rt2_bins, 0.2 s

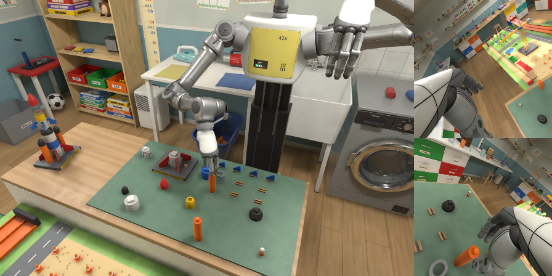R 639 -87 142, 0 0 -100, 87 50 0, 40, tips 14 23 134, 25 79 136, 7 79 135, -11 43 71. L 631 238 595, 0 0 -100, -100 0 0, 104, tips 9 10 133, 25 -112 135, 7 -113 135, -11 -113 131. Base. Camera 1328 197 830, -74 -32 -59, -39 92 -1

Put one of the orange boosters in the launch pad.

0 128 128 115 126 129 128 157 128 128 128 128 128 128 128 128 128 128 128 128 128 128 128 128 128 128 0 128 128 128 128 128 128 128 128 128 128 128 128 128 128 128
